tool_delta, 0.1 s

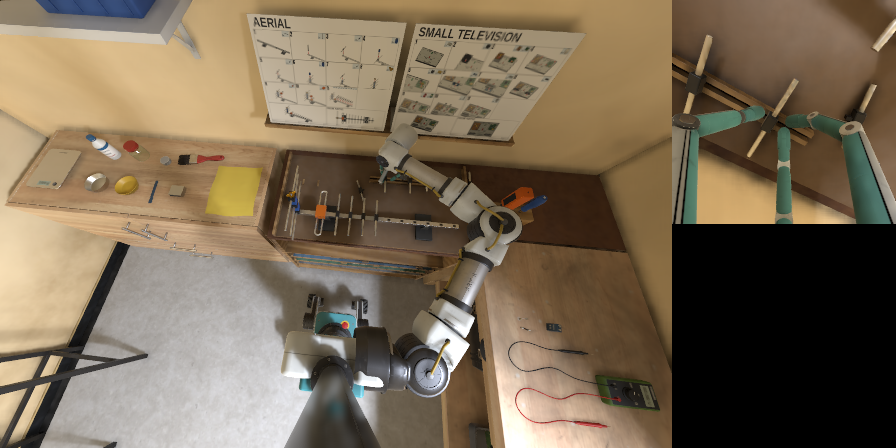R 212 862 548, 1 99 14, -100 0 10, 21, tips 0 -33 200, 8 4 200, -8 4 199. Base. Camera 933, 0 93 36, 100 0 0

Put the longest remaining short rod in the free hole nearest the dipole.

R496500506500500500499t500500500i500500500m500500500 B500500500
